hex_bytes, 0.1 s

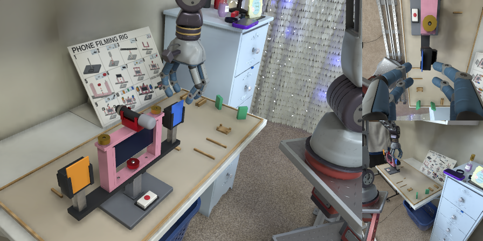R 31 352 714, 0 100 1, -83 0 55, 42, tips 19 -29 147, 18 29 147, -18 29 147, -18 -29 147. Base. Camera 1429, 4 52 85, 100 -7 0

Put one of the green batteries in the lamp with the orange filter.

6D27D785180080277F9B3800800800800800800800800800800800800800800800
